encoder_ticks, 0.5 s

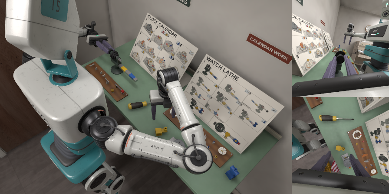R joints 94 68 -76 129 -78 103 -168, 334 -270 160, 0 0 -100, 78 -62 0, 78. L joints 63 50 -86 39 -5 107 86, 479 286 116, -10 -99 0, -93 10 36, 31. Torso joints 392. Base. Camera -119 -585 1003, 44 42 -79, 70 -72 1
3113,2819,1184,3520,1165,3215,131,78,2760,2614,1074,2488,1987,3260,3028,31,392,0,0,2048

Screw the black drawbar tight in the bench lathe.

3114,2819,1184,3520,1165,3216,131,78,2707,2610,1220,2494,1891,3262,2321,25,392,0,0,2048
